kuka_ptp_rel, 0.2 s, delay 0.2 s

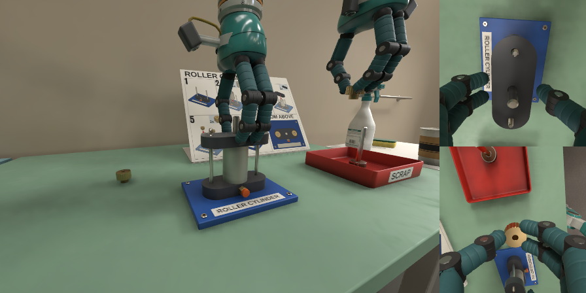R joints 113 74 -64 100 105 -103 -139, 496 -227 185, 1 1 -100, -97 -25 -1, 15, tips 0 -16 145, 12 16 146, -12 16 146. L joints 136 40 -96 98 -65 76 105, 443 -18 110, -1 1 -100, 91 41 0, 53, tips 0 35 145, 12 -34 146, -12 -35 147. Torso joints 409. Base. Head 1 13. Camera 193 2 140, 97 2 -22, 2 -100 0

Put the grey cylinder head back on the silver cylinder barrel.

R: GRIP(0.0)
L: PTP_REL {A1 0.26, A2 0.14, A3 0.24, A4 -0.18, A5 0.31, A6 0.43, A7 -0.16}
L: GRIP(54.0)
